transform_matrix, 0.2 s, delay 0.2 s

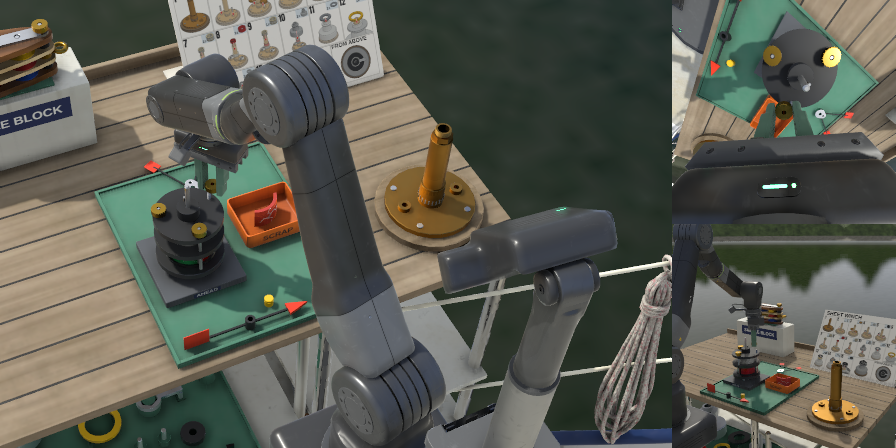R 577 42 199, 0 0 -100, 77 64 0, 24. Base. Camera -601 515 1580, 56 -34 -76, -46 -89 6
matrix: -0.636 0.772 -0.003 0.577 0.772 0.636 0.000 0.042 0.002 -0.002 -1.000 0.199; gripper: 0.024
base: 0.000 0.000 0.000

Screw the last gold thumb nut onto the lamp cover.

matrix: -0.851 0.526 0.006 0.594 0.526 0.851 0.002 0.042 -0.004 0.004 -1.000 0.179; gripper: 0.000
